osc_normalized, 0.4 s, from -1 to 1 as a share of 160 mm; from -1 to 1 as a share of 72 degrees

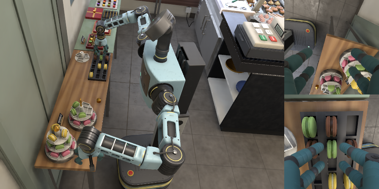R 315 -575 69, 0 0 -100, -98 18 0, 25, tips 19 -20 131, 19 21 131, -19 21 131, -19 -20 132. L 411 372 241, 2 -20 -98, 99 11 0, 63, tips 19 40 131, 19 -40 131, -19 -40 131, -19 40 131. Base. Camera 378 896 1203, -19 -66 -73, -98 16 11

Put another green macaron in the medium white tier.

[0.000, 0.016, -0.003, 0.000, 0.000, 0.000, 0.55, 0.000, 0.000, 0.000, 0.000, 0.000, 0.000, 0.000, 0.000, 0.000, 0.000, 0.000, 0.000, 0.000, 0.000, 0.000, 0.000, 0.000, 0.000, -0.14, 0.000, 0.000, 0.000, 0.000, 0.000, 0.000, 0.000, 0.000, 0.000, 0.000, 0.000, 0.000, 0.000, 0.000, 0.000]
